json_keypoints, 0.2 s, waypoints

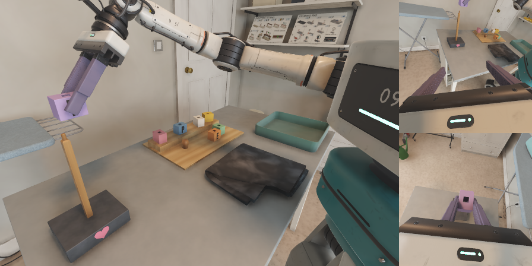R 683 -126 1124, 39 51 -77, 79 -61 0, 40. L 420 324 1051, 29 -82 -50, -80 -49 33, 128. Base. Camera 404 257 1254, 1 -90 -44, -100 -2 2
{"right": {"points": [635.7, -186.5, 1216.2, 659.2, -107.7, 1123.9, 706.3, -144.1, 1124.0]}, "left": {"points": [384.9, 422.3, 1111.2, 360.5, 288.0, 1076.1, 479.4, 360.8, 1026.6]}, "base": [0.0, 0.0, 0.000]}

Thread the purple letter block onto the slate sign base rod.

{"right": {"points": [639.2, -157.3, 1209.3, 668.8, -83.0, 1117.0, 704.3, -110.6, 1117.2]}, "left": {"points": [384.8, 422.3, 1111.3, 360.4, 287.9, 1076.2, 479.4, 360.7, 1026.7]}, "base": [-0.4, 0.1, 0.000]}
